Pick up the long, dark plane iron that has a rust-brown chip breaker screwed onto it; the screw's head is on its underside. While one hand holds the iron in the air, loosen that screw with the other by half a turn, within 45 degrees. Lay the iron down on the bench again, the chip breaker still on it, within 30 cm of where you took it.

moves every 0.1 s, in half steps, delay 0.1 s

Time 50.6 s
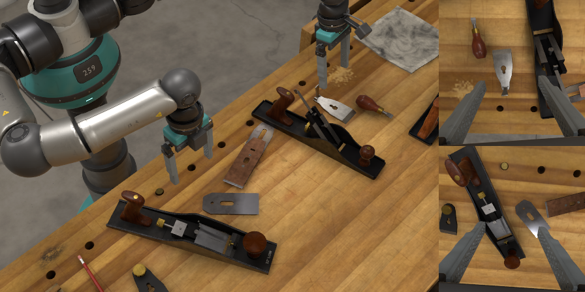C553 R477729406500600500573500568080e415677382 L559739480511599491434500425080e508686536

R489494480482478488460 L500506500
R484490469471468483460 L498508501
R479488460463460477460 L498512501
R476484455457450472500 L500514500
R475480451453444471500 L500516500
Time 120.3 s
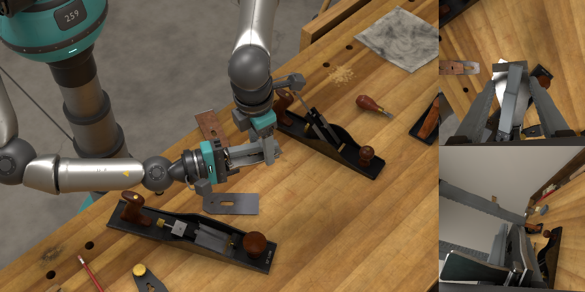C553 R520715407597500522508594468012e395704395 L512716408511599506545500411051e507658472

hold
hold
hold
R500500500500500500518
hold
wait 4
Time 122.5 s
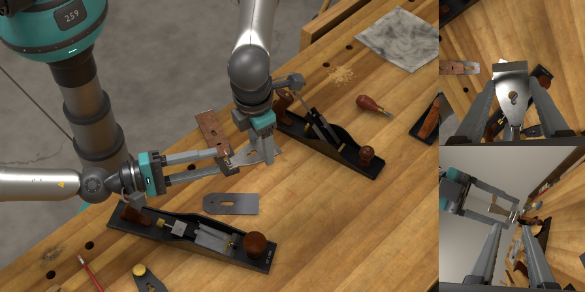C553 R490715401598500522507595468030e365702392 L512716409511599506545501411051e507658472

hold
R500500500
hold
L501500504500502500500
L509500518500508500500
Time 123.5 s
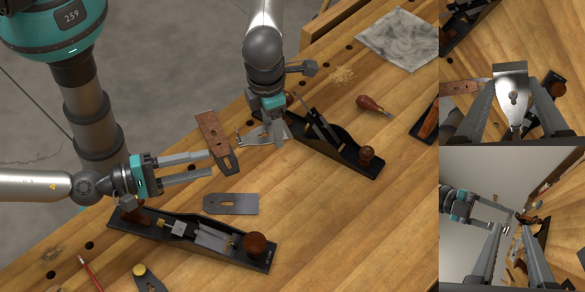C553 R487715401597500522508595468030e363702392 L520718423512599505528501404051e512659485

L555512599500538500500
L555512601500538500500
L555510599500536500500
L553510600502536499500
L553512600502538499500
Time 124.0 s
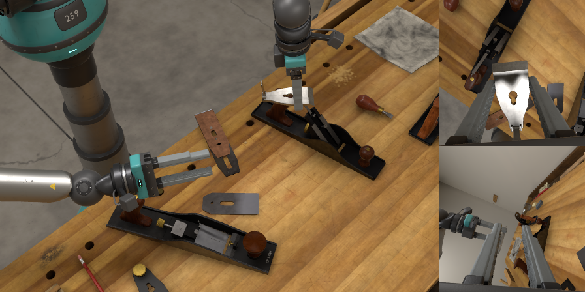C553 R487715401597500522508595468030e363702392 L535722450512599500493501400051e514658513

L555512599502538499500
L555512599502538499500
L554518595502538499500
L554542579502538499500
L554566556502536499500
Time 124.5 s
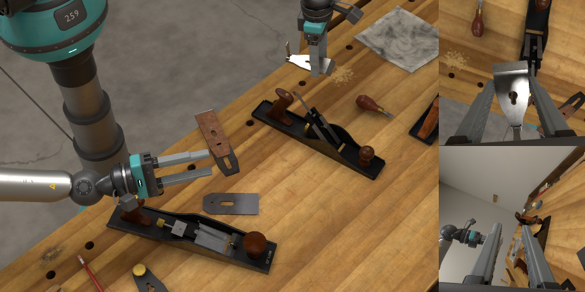C553 R487715401597500522508595468030e363702392 L549727477510599497458502409051e508656534

L548588527502532499500
L542600503499528498500e514528459
L535600493499522498500
L531592492501518498500
L525582493502514499500
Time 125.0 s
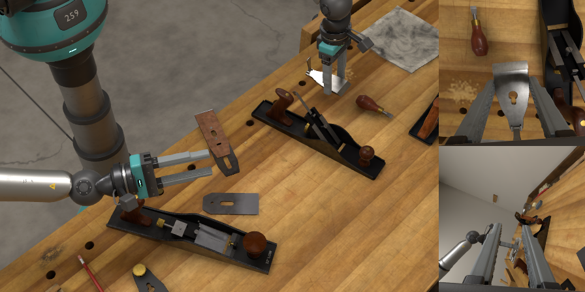C553 R487715401597500522507595468030e363702392 L561752482509599494436501423051e510663528

L521568494
L515552494
L511540495
L508528498
L506518498
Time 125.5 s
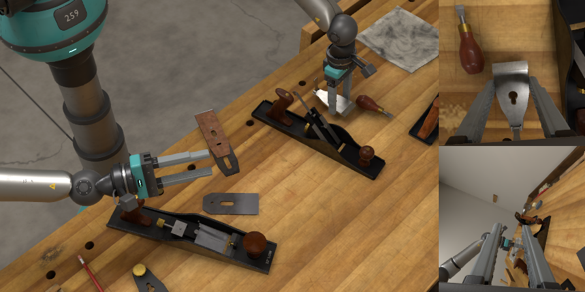C553 R487715401597500522507595468030e363702392 L566768481508599494432501426051e511674515

L502508499
hold
hold
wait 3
L500502500
L500504500
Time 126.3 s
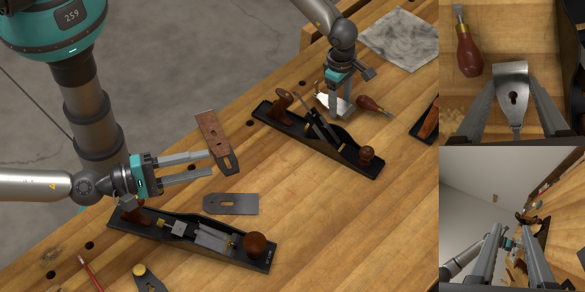C553 R487715401597500522507595468030e363702392 L566770480509599494432501426051e510676513

L500506500500502500500
L500506500
L500506500
L500506500
L499506498
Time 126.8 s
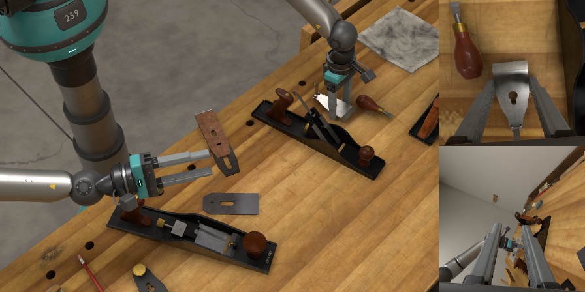C553 R487715401597500522507595468030e363702392 L566772481509599494432501427051e510677511

L499506498
L500506500
L500500500
hold
hold
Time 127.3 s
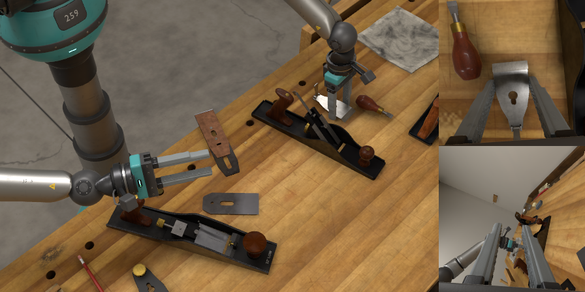C553 R487715401597500522507595468030e363702392 L566772480508599494432501427051e510678511

hold
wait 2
L500500500502500499511
hold
L500500500500500500500
hold
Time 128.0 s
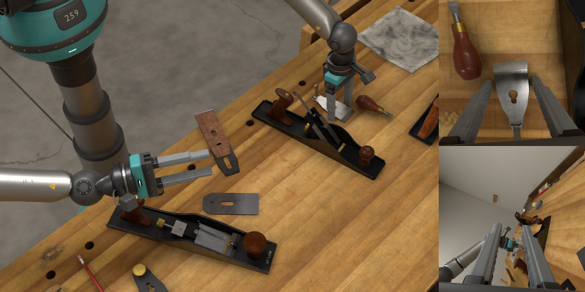C553 R487715401597500522507595468030e363702392 L566772480509599495432502427061e510678511

hold
hold
L498486501
L494472500
L490458501
L486448502
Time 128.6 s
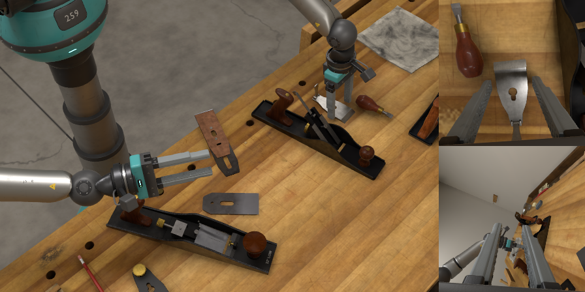C553 R487715401597500522507595468030e363702392 L566769480509599494432502427062e510675514

L478434502
L466424505
L458418507499500502500
L453418508
L456426505
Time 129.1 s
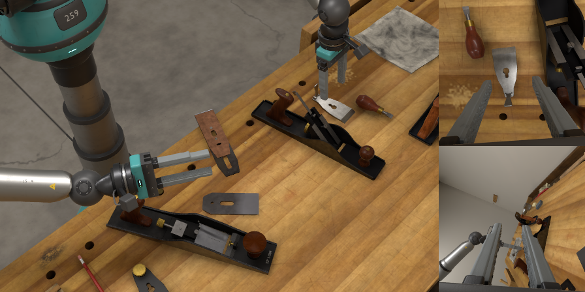C553 R487715401597500522508595468030e363702392 L558750482509599495432502427062e510663529

L462438504
L472454503
L482470503
L492486500
hold
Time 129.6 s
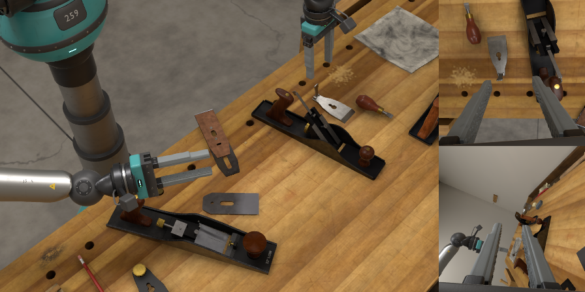C553 R487715401597500522508595468030e363702392 L549735483509599494432502427062e506657539

L500500500
hold
hold
hold
hold
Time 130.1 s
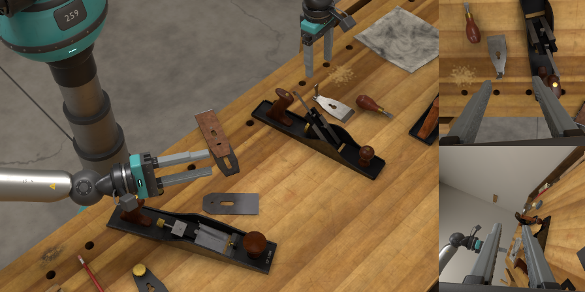C553 R487715401597500522507595468030e363702392 L549735483508599494432502427062e506657539

hold
hold
hold
hold
hold
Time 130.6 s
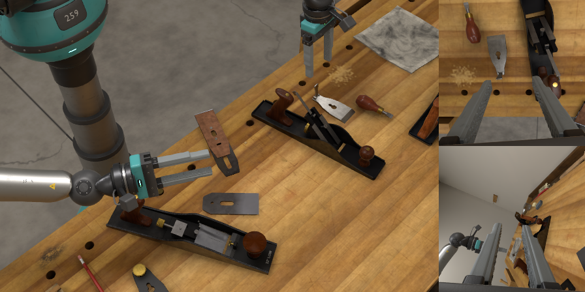C553 R487715401597500522507595468030e363702392 L549735483508599494432502427062e506657539

done
